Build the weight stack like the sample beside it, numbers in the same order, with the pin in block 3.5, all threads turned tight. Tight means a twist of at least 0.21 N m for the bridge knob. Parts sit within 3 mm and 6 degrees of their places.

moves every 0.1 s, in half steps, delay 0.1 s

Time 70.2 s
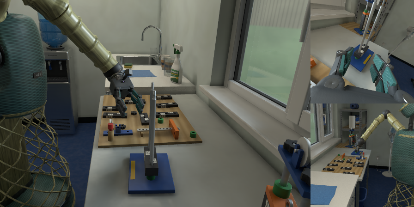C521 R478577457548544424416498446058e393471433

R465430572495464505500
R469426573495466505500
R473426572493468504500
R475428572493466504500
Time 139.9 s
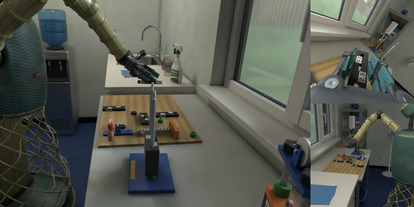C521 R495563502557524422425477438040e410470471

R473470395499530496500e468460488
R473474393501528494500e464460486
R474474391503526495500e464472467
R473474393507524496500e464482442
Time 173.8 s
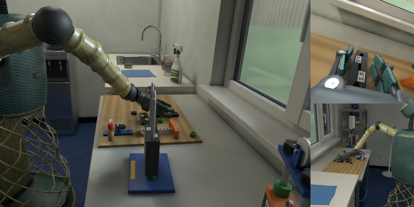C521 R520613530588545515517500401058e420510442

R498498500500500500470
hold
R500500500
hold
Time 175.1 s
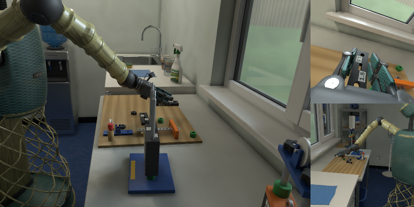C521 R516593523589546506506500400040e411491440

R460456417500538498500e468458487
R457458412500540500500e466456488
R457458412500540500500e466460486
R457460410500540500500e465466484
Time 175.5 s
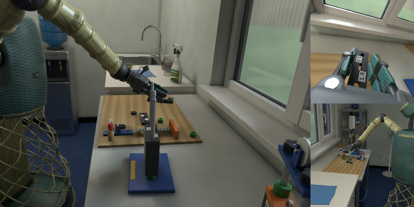C521 R507584505587545482479501402040e403482436

R458460408500542500500e465468484
R456460406500542500500e465470482
R456458406500540500500e464470479
R458458404500540500500e462472479
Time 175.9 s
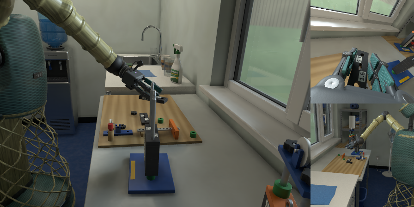C521 R498575485578546457452501413040e395475431

R459460400500540500500e462476479
R459460400498540500500
R461458403498542500500
R463458401498542500500
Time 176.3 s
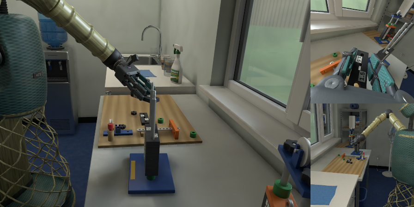C521 R490567464563546437429501430040e387471426

R464458399500540500500
R466458400500540500500
R467456402498540501500
R469456403498540501500
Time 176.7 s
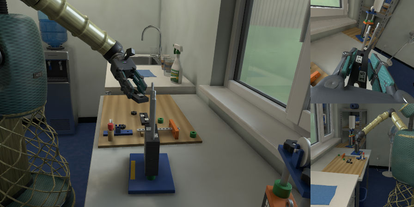C521 R483558442542546421412501453040e380469421

R471456403500540500500
R473458405500540500500
R475460412498536500500
R483468432498528500500
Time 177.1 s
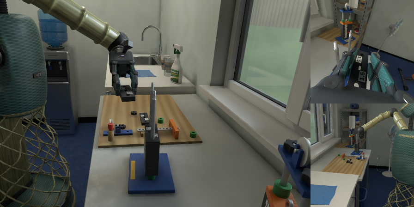C521 R477550421517546413402500480040e374468417

R488474454498520500500
R493484476498512500500
hold
R500498502500500500500
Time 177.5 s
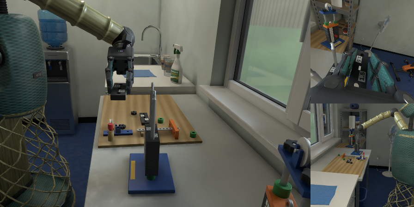C521 R475546412506545411400500493040e373468416

hold
hold
hold
hold
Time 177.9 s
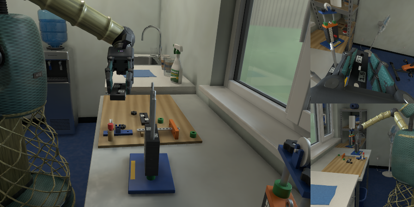C521 R475546413507546411400500493040e373468416

R514484503
R530470503
R551458503498498500500
R565456505
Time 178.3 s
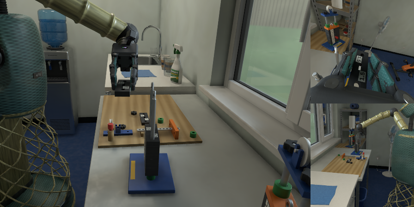C521 R481541413507545411400500492040e376467419

R575464505
R577480505500498500500
R563496504
R543506502
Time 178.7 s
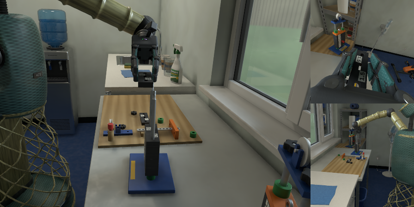C521 R497537413507545411400500492040e386470426

R520516501
R508526502
R501530502
R500526502
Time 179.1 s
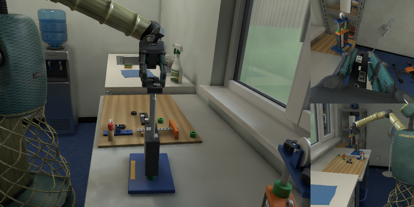C521 R500542413508545411400500491040e389473427

R498512501
hold
hold
hold
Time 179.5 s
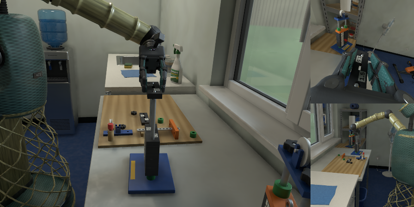C521 R500544413508545411400500491040e390474426

R500498502
R500498502
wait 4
R500498502500500502500
hold
R499502504
R500508502
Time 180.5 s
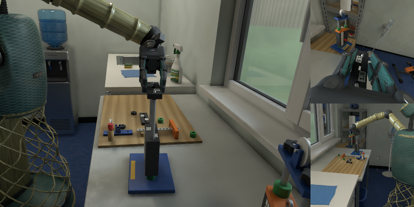C521 R500545413507545411400499491040e390474426

R500514502
R500520502
R500532502
R500548502
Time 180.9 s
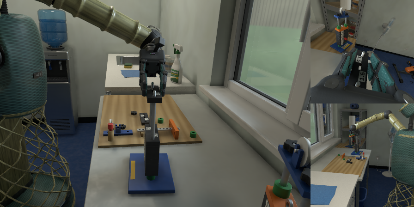C521 R500549413507545411400499491040e392476426

R500572502
R500590502
R500586500
R500572500
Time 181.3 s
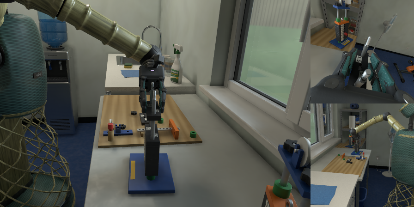C521 R500566413507545411400499491040e397484426

R500554502
R500538502
R500518502
hold
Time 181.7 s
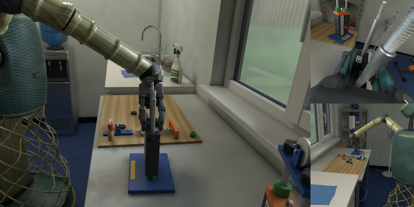C521 R500577413507545411400499491040e400488425

hold
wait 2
R500494502
hold
hold
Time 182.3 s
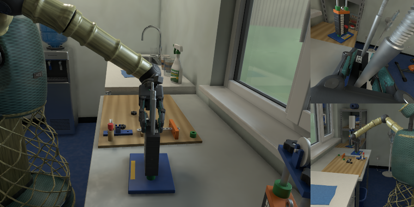C521 R500577413507545411400499491040e400488425

hold
R500498502500500500514
hold
hold
hold
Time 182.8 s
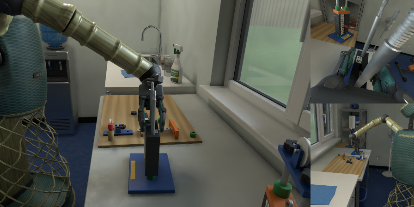C521 R500576413507545411400499491054e400488425

R500490502
R500466502
R499438504
R499414506
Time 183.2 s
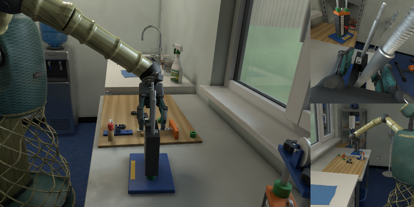C521 R500572414507545411400499491054e398485425

R499400506
R499392506
R499396506
R498402508
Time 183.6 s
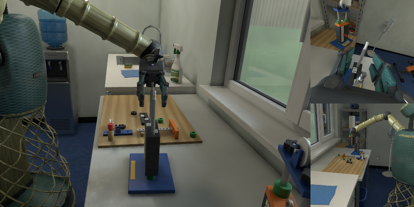C521 R500550415507545411400499491054e391475427

R499426514
R499452522
R500486537500500500504
R498518555
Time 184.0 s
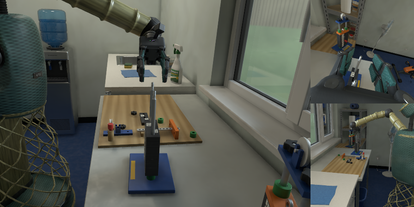C521 R499536418507546411400499491054e389470430

R496542571500500498500
R495554583
R494556589500498498500
R495558593
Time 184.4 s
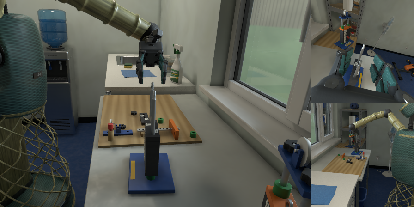C521 R498546434508546411400500491058e395472436

R493558593500498500500
R493556591498498500500
R493556591496496499500e540498577
R493554593496496499500e538494585
